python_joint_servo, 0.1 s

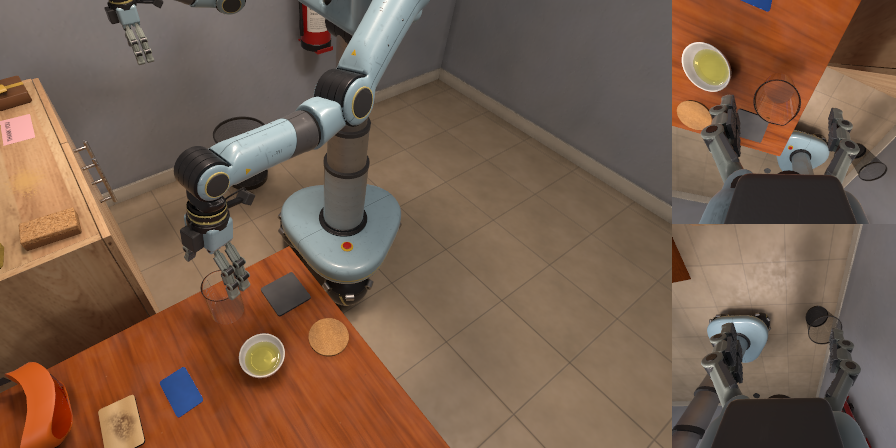R joints 27 26 90 26 -115 0, 486 -407 158, 0 0 -100, 0 -100 0, 104. L joints 48 17 50 10 -88 9, 631 416 118, 15 5 -99, 33 -94 0, 104. Torso joints 489. Camera 720 905 777, -40 -53 -75, -82 58 3
right.servo_j([0.472, 0.458, 1.564, 0.457, -2.009, -0.004])
right.gripper.move(0.104)
left.servo_j([0.832, 0.290, 0.865, 0.178, -1.535, 0.152])
left.gripper.move(0.104)
torso.move(0.489)

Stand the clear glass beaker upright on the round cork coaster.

right.servo_j([0.478, 0.461, 1.574, 0.463, -2.016, 0.001])
left.servo_j([0.842, 0.300, 0.938, 0.187, -1.613, 0.159])
torso.move(0.464)
